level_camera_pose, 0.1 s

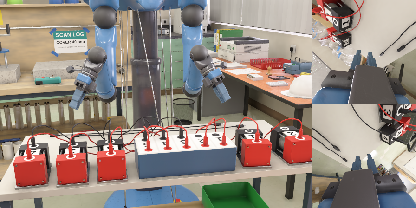R -329 398 1298, -39 82 -42, -4 -47 -88, 22. L 286 402 1386, 47 80 -38, -21 52 83, 22. Base. Camera 1399, 0 29 96, 100 1 0
R418600574461582458496453412022 L572600596547580462479552583022 B500500500

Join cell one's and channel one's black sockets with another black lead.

R418603579453580462505460409022 L576604601555578470486544589022
